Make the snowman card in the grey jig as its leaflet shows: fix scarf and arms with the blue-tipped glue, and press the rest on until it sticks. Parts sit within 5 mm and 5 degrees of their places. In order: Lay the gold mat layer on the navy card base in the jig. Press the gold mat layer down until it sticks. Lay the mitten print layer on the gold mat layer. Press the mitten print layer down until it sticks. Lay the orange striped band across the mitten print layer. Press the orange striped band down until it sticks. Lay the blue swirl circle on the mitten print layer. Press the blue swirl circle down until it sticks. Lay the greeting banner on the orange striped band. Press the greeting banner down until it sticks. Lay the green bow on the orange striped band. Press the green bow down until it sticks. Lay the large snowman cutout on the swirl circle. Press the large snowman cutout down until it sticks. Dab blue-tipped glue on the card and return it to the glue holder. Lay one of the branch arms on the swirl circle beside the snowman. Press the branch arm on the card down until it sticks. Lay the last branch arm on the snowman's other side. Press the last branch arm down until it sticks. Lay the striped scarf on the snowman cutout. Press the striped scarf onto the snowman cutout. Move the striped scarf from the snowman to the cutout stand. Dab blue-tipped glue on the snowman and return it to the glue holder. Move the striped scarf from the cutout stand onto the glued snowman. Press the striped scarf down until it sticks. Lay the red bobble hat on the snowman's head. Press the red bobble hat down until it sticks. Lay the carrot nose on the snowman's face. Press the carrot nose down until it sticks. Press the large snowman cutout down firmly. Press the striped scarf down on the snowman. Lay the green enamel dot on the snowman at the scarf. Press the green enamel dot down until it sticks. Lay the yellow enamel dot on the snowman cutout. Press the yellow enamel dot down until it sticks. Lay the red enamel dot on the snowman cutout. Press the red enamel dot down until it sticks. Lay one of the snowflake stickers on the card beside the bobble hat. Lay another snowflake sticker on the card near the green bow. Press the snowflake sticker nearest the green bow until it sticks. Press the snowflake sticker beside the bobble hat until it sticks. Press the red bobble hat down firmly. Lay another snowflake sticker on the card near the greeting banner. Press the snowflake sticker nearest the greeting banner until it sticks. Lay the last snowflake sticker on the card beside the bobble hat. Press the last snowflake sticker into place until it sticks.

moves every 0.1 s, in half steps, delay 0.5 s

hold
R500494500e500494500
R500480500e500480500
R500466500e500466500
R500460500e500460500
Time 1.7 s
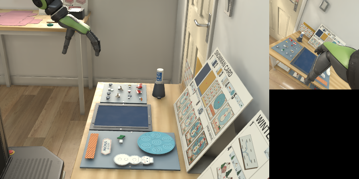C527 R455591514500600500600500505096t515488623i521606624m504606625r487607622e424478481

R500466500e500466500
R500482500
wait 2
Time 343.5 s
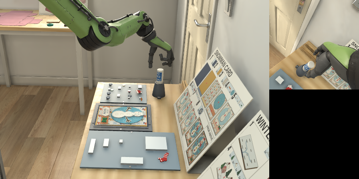C527 R532621560500600500599500517058t515500625i519595627m505553604r490540566e471568491

Rt500516501i499483500
Rt500515499i500484498
Rt500511495i500488492
Rt500509490i501488483
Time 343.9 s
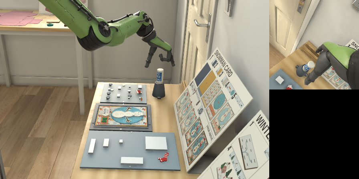C527 R532621560500600500599500517072t515488623i516606624m506544575r490540566e471568491

Rt501511484i501489486
Rt501510487i501490491
Rt501511492i500497498
Rt500503498i501496500
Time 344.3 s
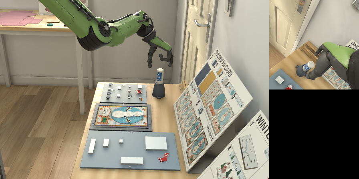C527 R532621560500600500599500517047t515504624i515588623m506544574r490540566e471568491

Rt500505499
hold
Rt500502499i500497499
Rt500499500i499499500
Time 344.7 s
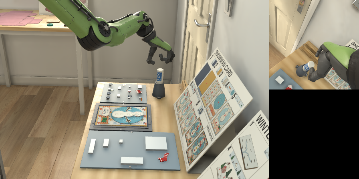C527 R532621560500600500599500517027t516517608i516574608m506544574r490540566e471568491

Rt500499500i500497499
Rt501501500i500501500
hold
hold
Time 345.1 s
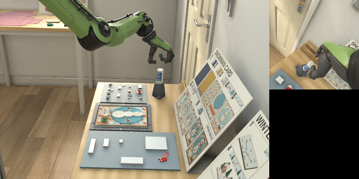C527 R532621560500600500599500517020t516523606i517571608m506544574r490540566e471568491

B497500499
B487500495
B471500490
B456501484
B446501480
B442501479
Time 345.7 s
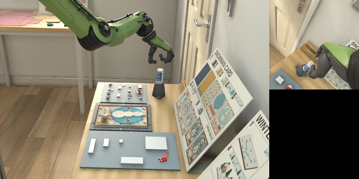C527 R532621560500600500599500517019t517523606i517571607m506544574r490540566e471568491

R498500499 B442501480
B449501481
R501502506 B460501485
B475500492
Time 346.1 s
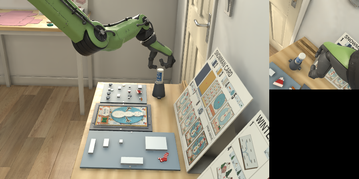C527 R532622542500600499599500513019t517523606i517571607m506544574r490540566e468568479

hold
hold
hold
hold
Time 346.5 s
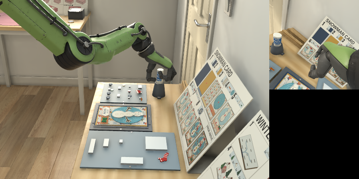C527 R528621511500600500600500508019t517523606i517571607m506544574r490540566e462568451

hold
hold
hold
hold
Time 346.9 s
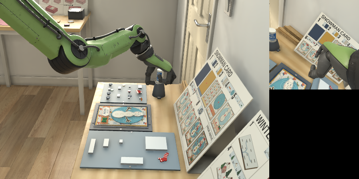C527 R528622507500600500600500507019t517523606i517571607m506544574r490540566e459568444

hold
hold
R497506473498506499500
R494516446497512498500
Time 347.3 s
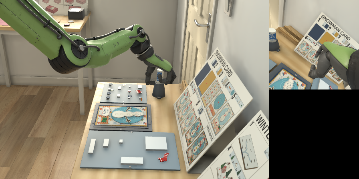C527 R528621506500600500600500507019t517523606i517571607m506544574r490540566e460568444

R493526421497518498500
R494530406495522496500
R494532399495522496500
R493532401494520495500
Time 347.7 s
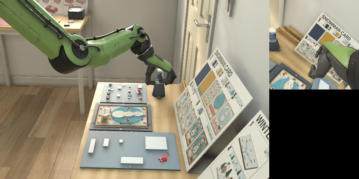C527 R528621506500600500600500507019t517523606i517571607m506544574r490540566e460568444

R492536403496518495500
R492542405499516494500
R493546404501514496500
R493548404501512496500
